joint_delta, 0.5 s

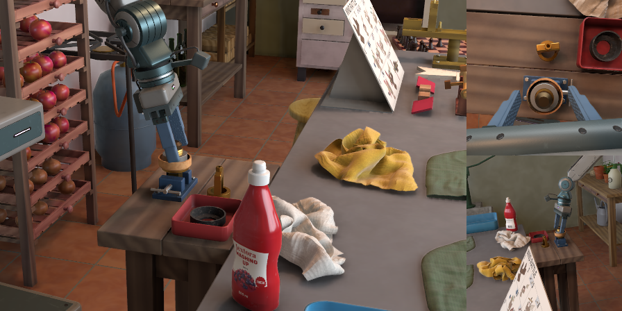R joints -7 30 -13 104 21 33 144, 616 -13 84, 26 7 -96, 28 -96 0, 70. Torso joints 358. Camera 1193 -1163 565, -35 86 -36, 92 38 2

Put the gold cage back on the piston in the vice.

R468672450186437778601488
